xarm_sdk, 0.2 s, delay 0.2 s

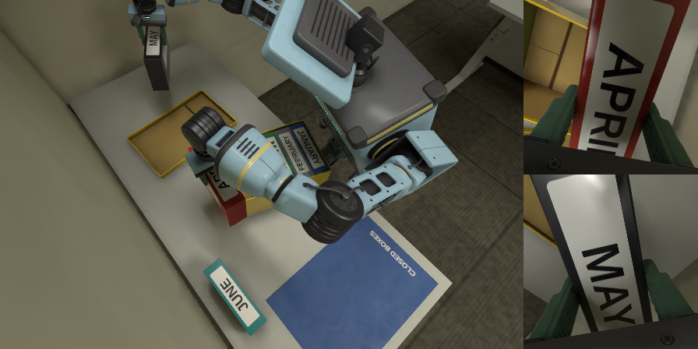R 563 -533 317, 9 -3 -100, 96 -26 10, 59. L 532 61 319, 1 0 -100, 99 16 1, 59. Base. Camera 566 438 1022, -19 -42 -89, -92 39 1
right.set_servo_cartesian([563.4, -532.6, 317.2, 174.4, 0.0, 74.8])
right.set_gripper_position(457)
left.set_servo_cartesian([532.0, 60.7, 319.3, 179.7, 0.2, 99.4])
left.set_gripper_position(457)
base.move(0.0, 0.0, 0.0)

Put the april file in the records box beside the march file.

right.set_servo_cartesian([562.8, -532.5, 319.0, 174.3, 0.1, 74.8])
right.set_gripper_position(351)
left.set_servo_cartesian([429.6, 5.3, 320.5, 180.4, 0.3, 91.5])
left.set_gripper_position(349)
base.move(0.1, -0.2, 0.0)
